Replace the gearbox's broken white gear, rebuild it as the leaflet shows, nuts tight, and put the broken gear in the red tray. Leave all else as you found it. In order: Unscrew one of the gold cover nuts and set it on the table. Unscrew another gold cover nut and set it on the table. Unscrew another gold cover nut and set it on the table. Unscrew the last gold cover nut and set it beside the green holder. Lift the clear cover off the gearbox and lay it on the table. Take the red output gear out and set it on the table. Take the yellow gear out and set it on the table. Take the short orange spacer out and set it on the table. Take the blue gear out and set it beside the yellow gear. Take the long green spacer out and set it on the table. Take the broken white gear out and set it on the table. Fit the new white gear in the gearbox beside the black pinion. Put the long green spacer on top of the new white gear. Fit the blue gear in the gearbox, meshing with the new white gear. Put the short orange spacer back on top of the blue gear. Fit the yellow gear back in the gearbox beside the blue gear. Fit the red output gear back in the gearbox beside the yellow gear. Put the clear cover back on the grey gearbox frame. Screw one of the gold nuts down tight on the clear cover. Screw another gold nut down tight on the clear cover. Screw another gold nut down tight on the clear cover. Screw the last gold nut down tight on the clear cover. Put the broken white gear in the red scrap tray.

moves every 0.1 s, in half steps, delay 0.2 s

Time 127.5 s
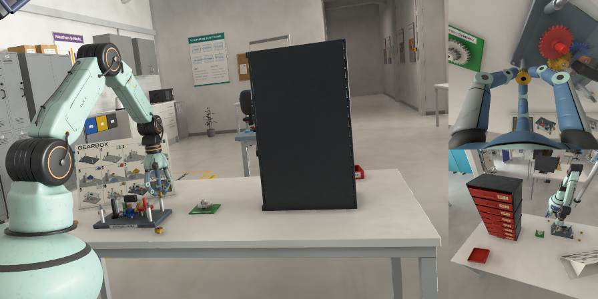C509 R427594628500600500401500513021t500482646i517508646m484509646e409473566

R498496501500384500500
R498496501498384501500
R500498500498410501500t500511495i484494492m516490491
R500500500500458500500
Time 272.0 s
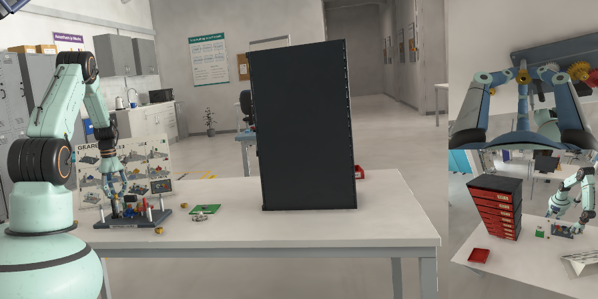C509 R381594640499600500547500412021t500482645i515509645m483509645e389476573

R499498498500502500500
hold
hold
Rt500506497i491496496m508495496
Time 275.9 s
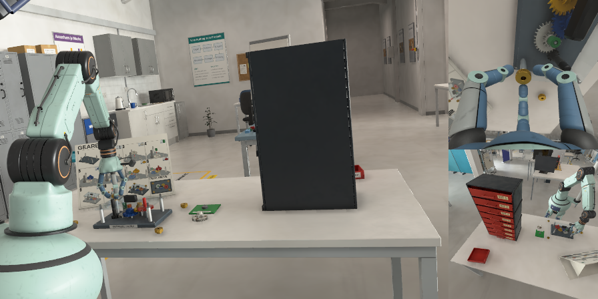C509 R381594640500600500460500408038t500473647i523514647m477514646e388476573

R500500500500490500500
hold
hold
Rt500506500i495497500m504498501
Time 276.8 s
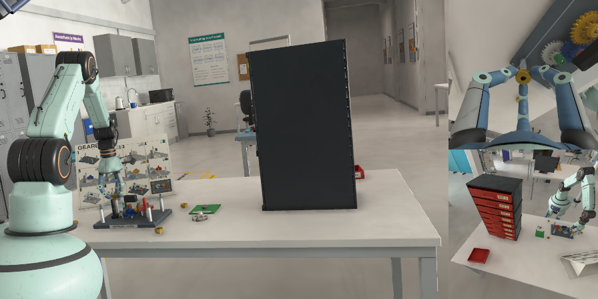C509 R381594640500600500489500401027t500479647i518511647m481511647e388476573

Rt500505498i493496497m506496497
Rt500510495i487492493m513492493
Rt500514493i482489489m518490489
hold
R500500500500526500500m517490491
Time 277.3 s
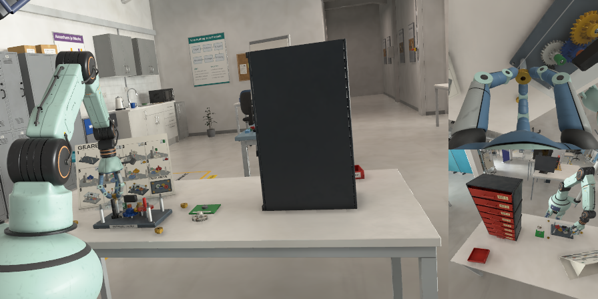C509 R381594640500600500489500401021t500482646i516510646m483510646e388476573

R500500500500574500500
R500498500500606500500m516490491
R500500500500616500500
R500500500500618500500
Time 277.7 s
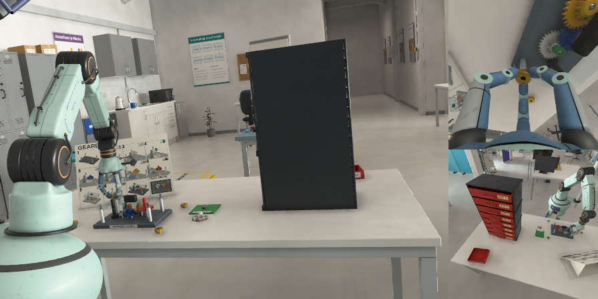C509 R381594640500600500454500411021t500482645i516509646m484510645e388476573

R500500500500616500500
R500500500500616500500
R500500500500616500500
R500500500499616498500
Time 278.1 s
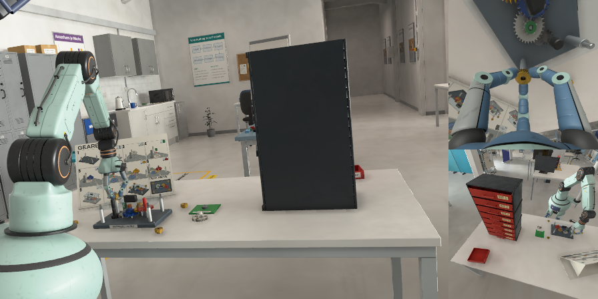C509 R381594640499600500402499481021t500482645i516509646m484510645e389476573

R500498500500616500500
R500500500500616500500
R500500500500616500500
R500498500500616500500
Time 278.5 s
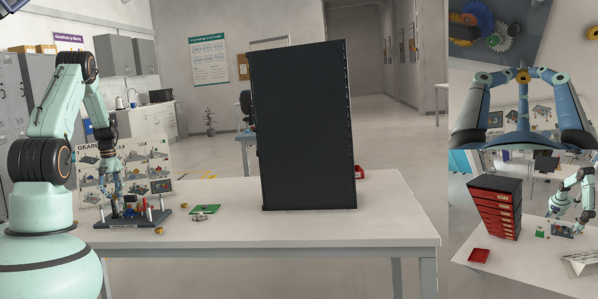C509 R381594640500600500423499564021t500482645i516509646m484510645e388476573

R500500500500616500500
R500500500500616500500
R500498500500616500500
R500500500500618500500
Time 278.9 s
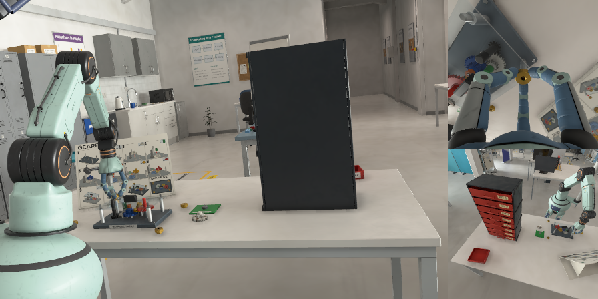C509 R381594640500600500501500600021t500482646i516509646m484510645e388476573

R500500500500616500500
R500498500500618500500
R500500500500616500500
R500500500502616499500
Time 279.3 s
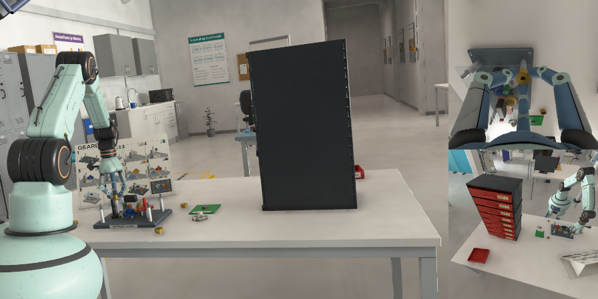C509 R381594640500600500585501552021t500482646i516509646m484510645e389476573

R500498500502618499500
R498500501500616500500
R500500500500616500500
R500498500500616500500i482491490m515489491
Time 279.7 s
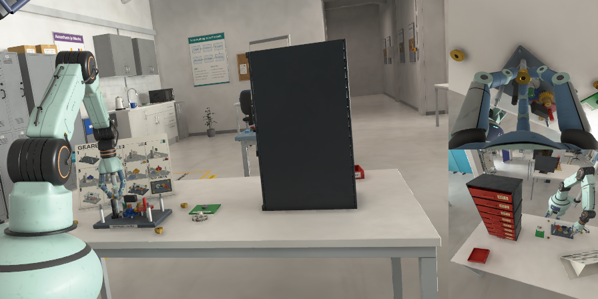C509 R381595640500600500594501467021t500482645i516509645m484510645e388476573

R500500500500616500500
R500500500500590500500
R500498500500542500500
hold
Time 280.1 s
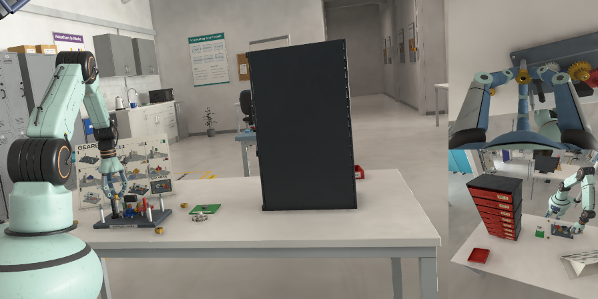C509 R381595640499600500546501411021t500482645i515510645m483509645e389476573

hold
hold
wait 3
Ri483490491m516490491
hold
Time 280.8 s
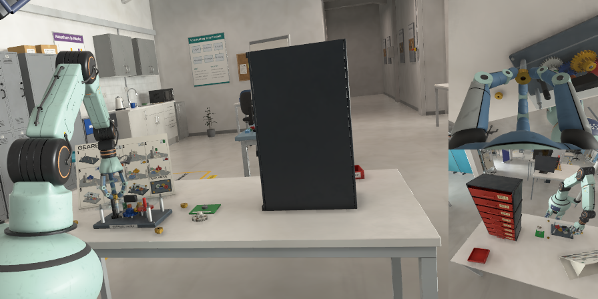C509 R381594640499600500537501407022t500481646i515510646m483509646e389476573

hold
R500498500t500507497i491495496m508495496
Rt500501500i500500499m501500500
Rt500498500i502501500m498501500
Rt500496500i503502500m497502500
Rt500494500i505503500m495503500
Rt500494500i505503500
Ri504502500
hold
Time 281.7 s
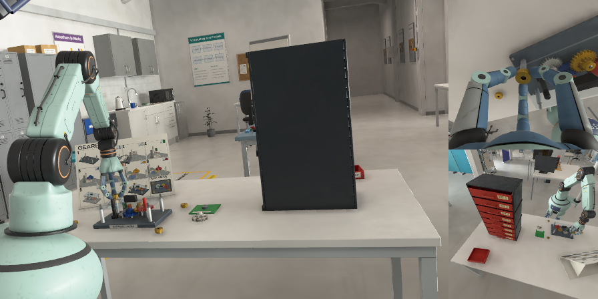C509 R381594640499600500537501407030t500477646i519512646m480511646e389476573

R500500500500474500500
R500500500500428500500t500500501
R500500500500398500500
R500500500500388500500
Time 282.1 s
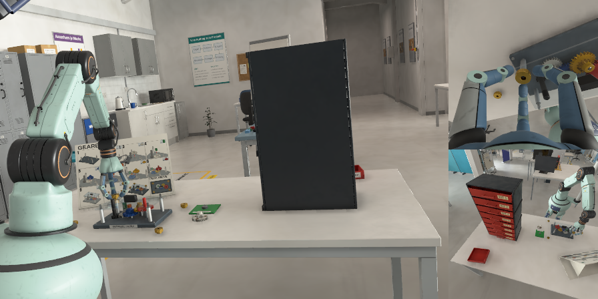C509 R381594640499600500551501414037t500473646i523514646m477513646e389476573

R500500500500386500500
R500500500500386500500
R500500500500386500500
R500500500500388500500
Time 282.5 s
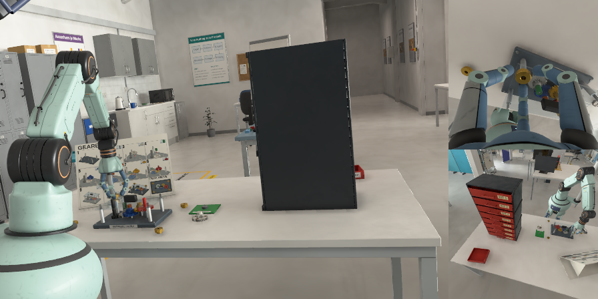C509 R381594640500600500598500482037t500473647i523514646m477513646e388476573

R500500500500386500500
R500500500500386500500
R500500500500386500500
R500500500500388500500
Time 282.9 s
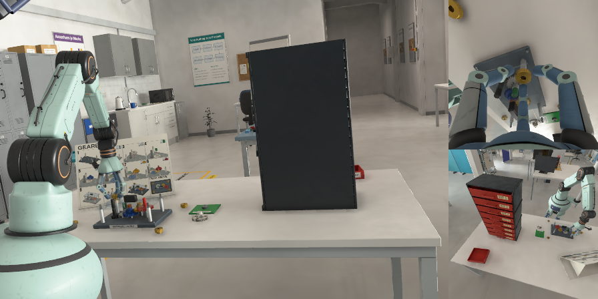C509 R381594640500600500577500564037t500473647i523514646m477513646e388476573

R500500500498386501500
R500500500498386501500
R500500500500388500500
R500500500500386500500
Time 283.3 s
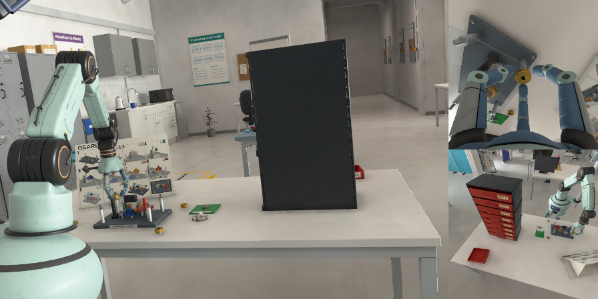C509 R381594640500600500512500599037t500473647i523514646m477513646e388476573

R500500500500412500500
R500500500500460500500
R500500500500490500500
hold
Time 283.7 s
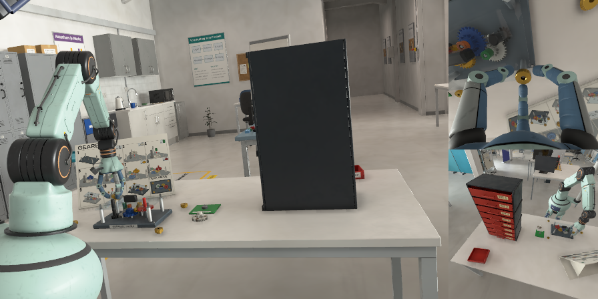C509 R381594640500600500438500579037t500473647i523514646m477513646e388476573

hold
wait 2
R500502500
hold
hold
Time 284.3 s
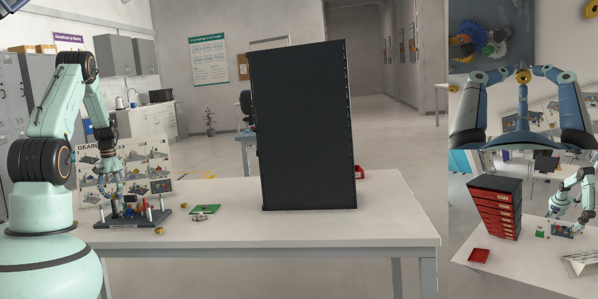C509 R381594640500600500435500576037t500473647i523514646m477513646e388476573

hold
Rt500506500i497498501m504498501
hold
Rt500506500i496497500m504498500
Ri495497500m505497500
Rt500507497i492495496m509495496
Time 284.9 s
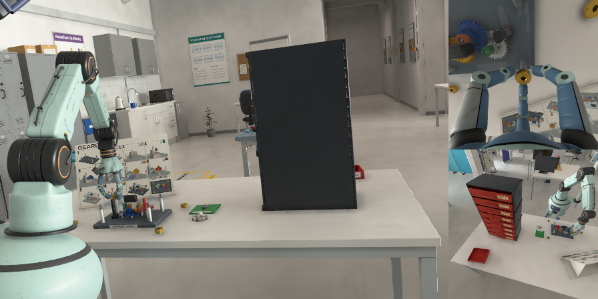C509 R381595640500600500435500576031t500478647i521513647m479512647e388476573

Rt500514493i484490491m517490490
R500500500500524500500t500510496i489493494m511494494
R500498500500568500500t500510495i488493494m512493493
R500498500500598500500t500514493i482492490m517489490
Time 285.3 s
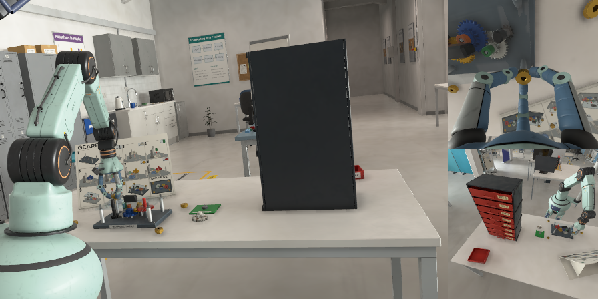C509 R381595640500600500435500576022t500482646i517510646m484509646e388476573

R500498500500608500500t500515492i481491489m518488489
R500498500500608500500t500516492i479490488m520487488
R500498500500608500500t500517492m520487487
R500498500500606500500t500517491i478490487
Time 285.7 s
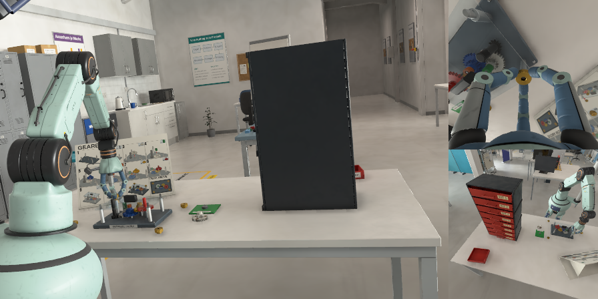C509 R381595640499600500494500600021t500482646i517509645m484510646e388476573

R500498500500608500500m520486487
R500498500500608500500
R500498500500608500500t500516492i479491488
R502498499499608498500
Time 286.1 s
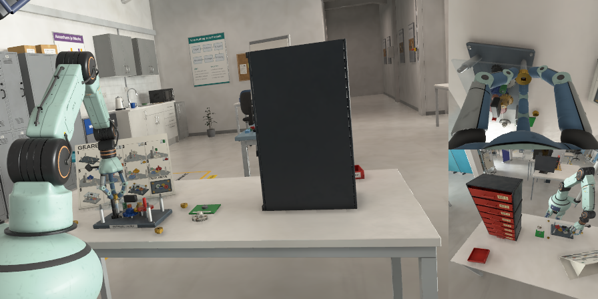C509 R381595640499600500576501565020t500483646i516509645m484510646e389476573

R502498499499608498500
R500498500502600499500m519487488
R502498499502584499500
R502498499500564500500t500515492i478494489m517485488
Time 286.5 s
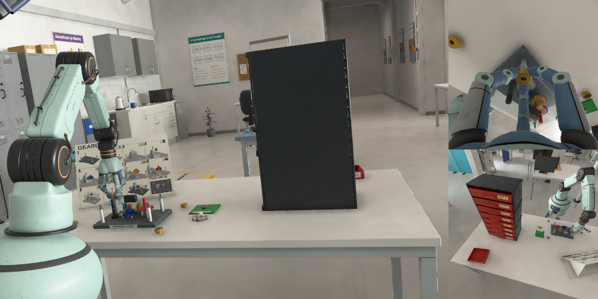C509 R381595640500600500600500498020t500483646i517508645m485510646e388476574

R500498500500546500500
R500498500500528500500i476496489m514483489
R500498500500512500500
Ri476497489m513481489
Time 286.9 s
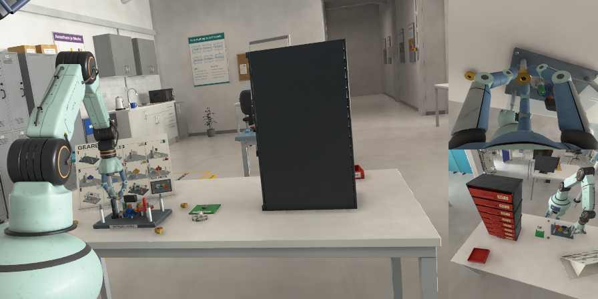C509 R381595640499600500585501448021t500483646i518506645m487513645e388476573

hold
Rt500515493i476498489m512480489
hold
Rt500511495i484495492m512487492
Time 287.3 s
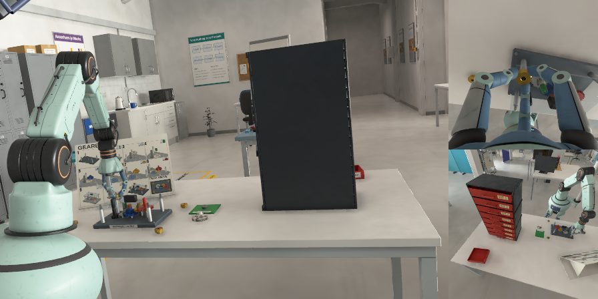C509 R381595640499600500584501445021t500483646i518507646m487512645e388476573

Rt500504498i495498498m503495498
R500498500t500499500i502499500m499501500
Rt500497500i504500500m497502500
Rt500496500i505501500m496502500
Rt500492500i507504500m491502500
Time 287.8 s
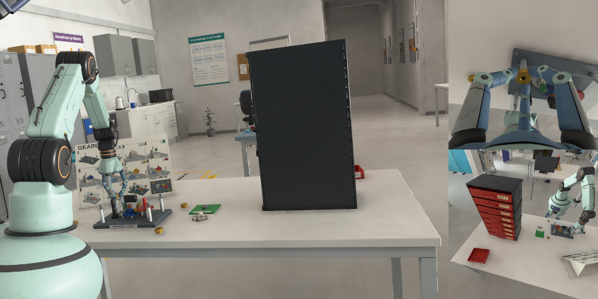C509 R381595640499600500584501445023t500481646i518509646m486513646e388476573

Ri504504501m492500501
hold
R500498500i500502500
R500490500i500501500
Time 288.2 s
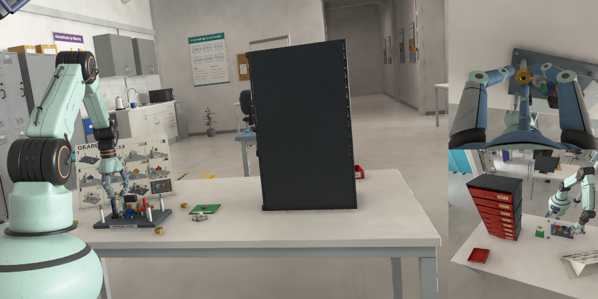C509 R381595640499600500584501445038t500473646i524512646m478515646e388476573

R501480497500498500500
R509470488500482500500
R522464474500462500500
R539472455500446500500
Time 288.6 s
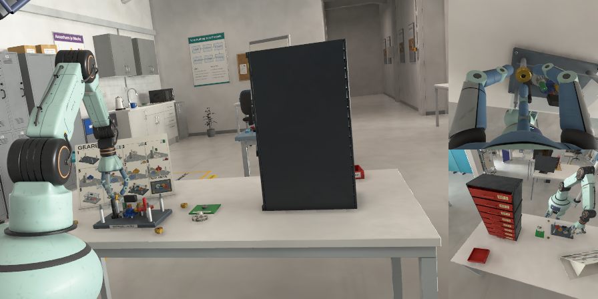C509 R381592639499600500585501447039t500472646i524513646m477514647e389473571

R553484435500436500500
R563492425498426501500
R568496417497420499500
R570500416499418498500
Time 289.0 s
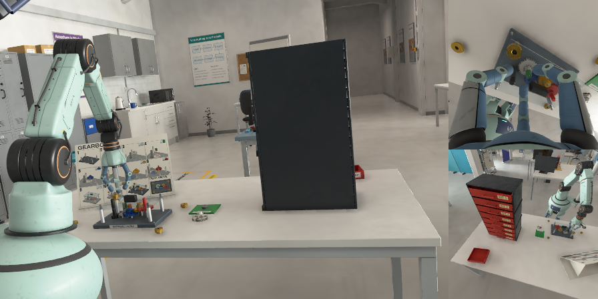C509 R389586630499600501598501481039t500472646i524513646m477514647e393466564

R568502417500420500500
R568502417498418501500
R568504417497418499500
R568510417499420498500m499500500
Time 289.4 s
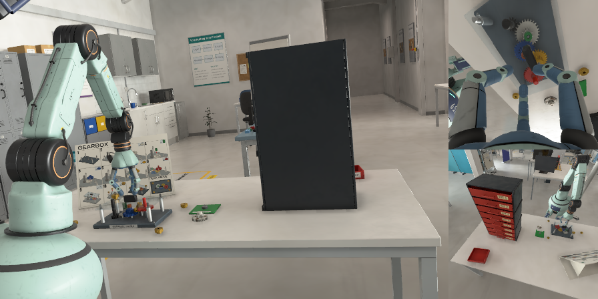C509 R405586612499600501591500541039t500472646i524513646m477514647e399459553

R566518418499420498500
R564530422499418498500
R559544430500420500500
R546554444500428500500
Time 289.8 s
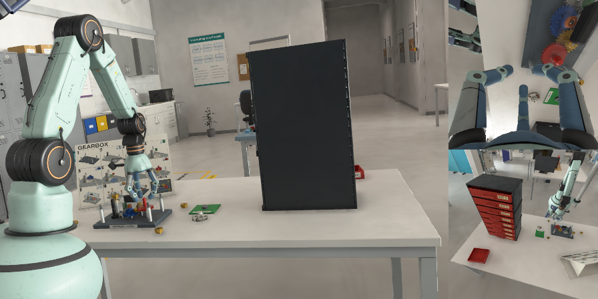C509 R420589594499600501550500586040t500472646i524514646m476514647e405455545

R532560459499436498500
R519556477499450498500
R510546490499464498500
R504530495499476498500
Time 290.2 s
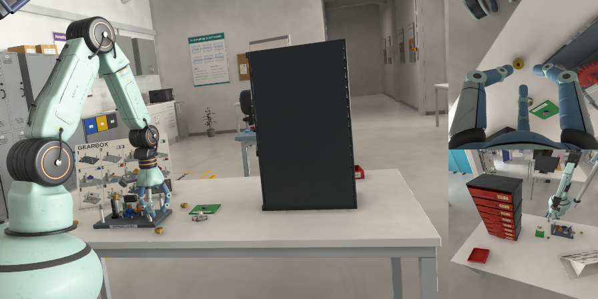C509 R430600581499600501497499600040t500472646i524513646m476514647e413459547

R502514499500486500500
R500506500
hold
hold
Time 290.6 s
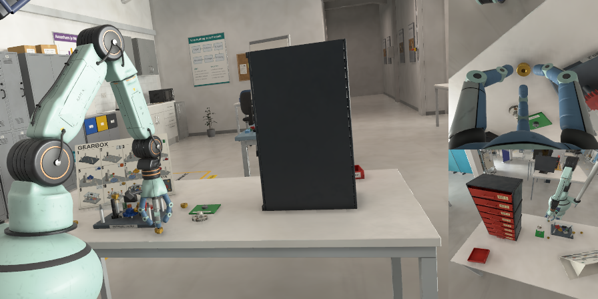C509 R432607580499600500477500597040t500472646i524513646m476514647e416464551

hold
hold
R498510501499500498500
R497518499
R498522501
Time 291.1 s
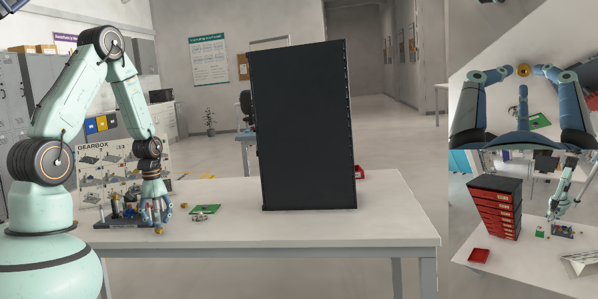C509 R432607580499600500477500597040t500472646i524513646m476514647e416464551

R499522498
R499514498
R500506500
hold
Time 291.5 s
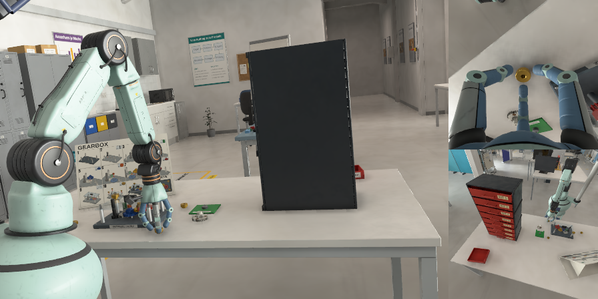C509 R431612580500600500477500597040t500472646i524513646m476514647e418467554

hold
Rt500505500i496498500m504497500
Rt500509500
Rt500504500i496498500m504497500
Rt500504500i496498500m505498500
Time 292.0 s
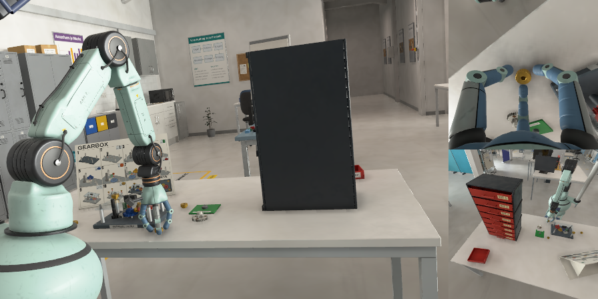C509 R431613580500600500477500597038t500473646i524513646m476514647e418467555

Ri496498500m505498500
Ri497499499m503498499
Rt500506497i492496496m508495496
Rt500508496i491495495m510494494
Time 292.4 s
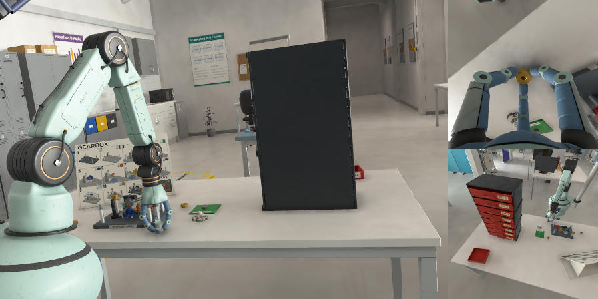C509 R431613580500600500477500597025t500480646i518510647m482511647e418467555

Rt500509496i490494495m511494494
R500496500i489494495
R500490500500494500500m511494495
R500474500500466500500
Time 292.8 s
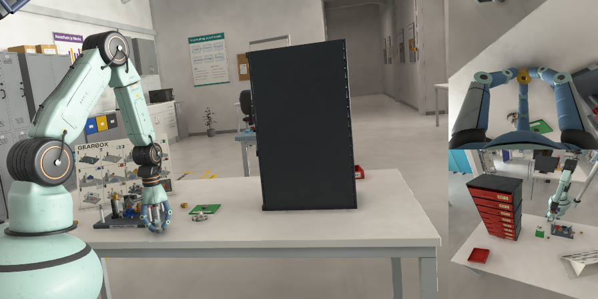C509 R431613580500600500477500597022t500482645i517509645m484510645e418467555

R499460503500436500500
R498450504500416500500t500509496i489493494m511493494
R495446507500404500500t500511495i487492493m513492493
R494446513500402500500t500512495i485491492m515491492
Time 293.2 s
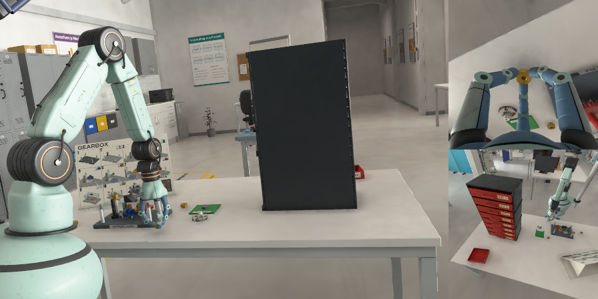C509 R431607580500600500453500588022t500482645i516509645m484510646e416464552

R491448521500400500500t500513494i484491491m516491491
R487456530498402501500
R482464538498400501500
R479478544500402500500
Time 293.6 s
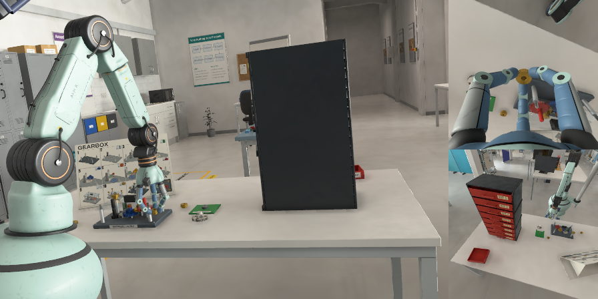C509 R430595583500600500406500534021t500482645i516509645m484509645e410457544

R478490550500402500500
R476498551498402501500
R478500550498406501500
R482500540501426502500
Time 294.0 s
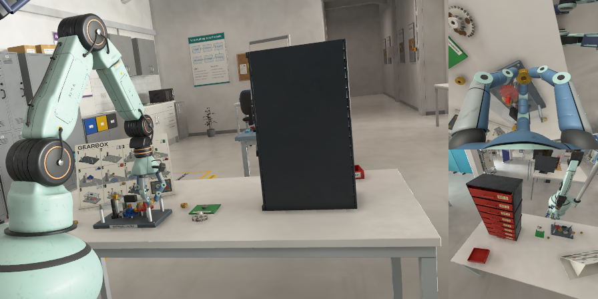C509 R425590592501600500409501459021t500482645i516509645m484509645e407456545

R486500529501446502500
R493500516502468499500
R497500506502486499500
hold
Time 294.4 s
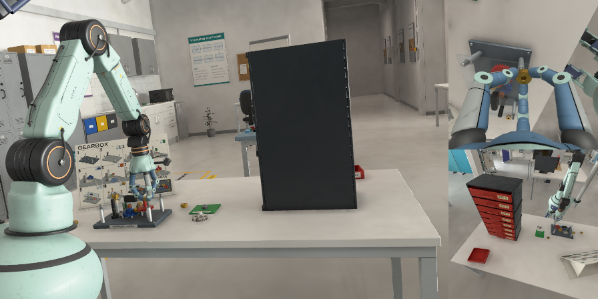C509 R421590601500600499446500416021t500482645i516509645m484509645e405459550

hold
R502504499501500502500
R502508499
R500508500
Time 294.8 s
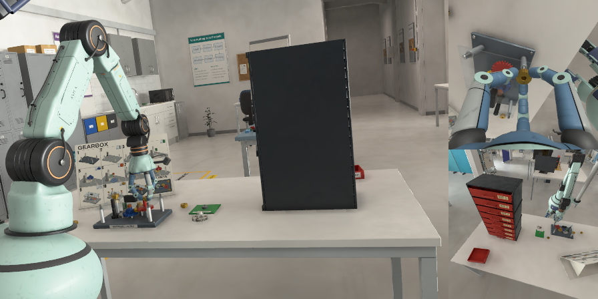C509 R420590602501600500452500413021t500482645i516509645m484509645e405459550

R500508500
R500512500
R500516500
hold
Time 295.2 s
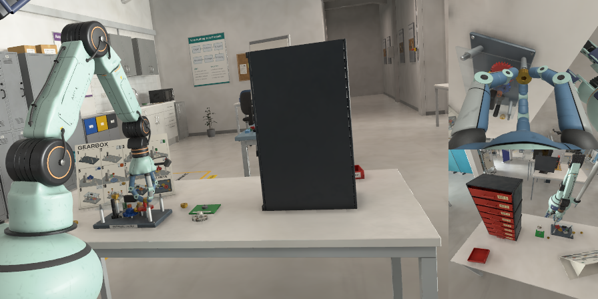C509 R421592602500600500452500412021t500482645i516509645m484509645e406460552

hold
R500502500
R500502500498508501500i485490491m516492491
R500502500498550501500
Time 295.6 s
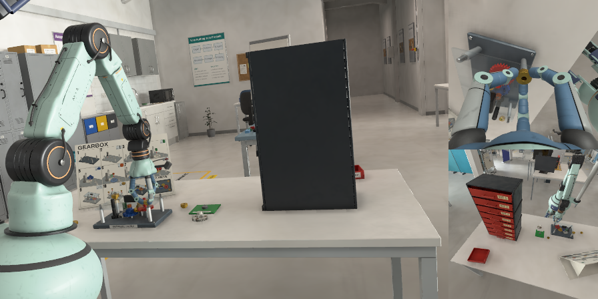C509 R421594602500600500452500412021t500482645i516509645m484509645e406460552

R500502500500594500500
R500502500500614500500
R500502500500618500500i483493491m514490492
R500502500500616500500
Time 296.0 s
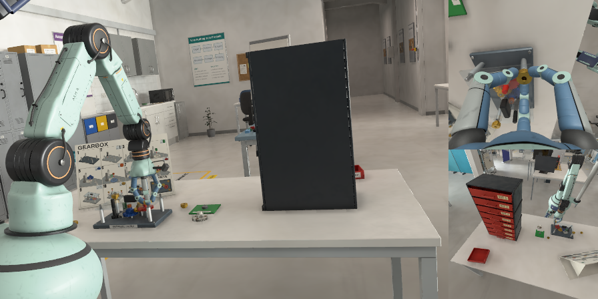C509 R421594602500600500411500455021t500482645i518507645m486511645e406461553

R500500500500616500500i482494491m513489492
R498500501500616500500
R498502501500618500500
R498500501500616500500
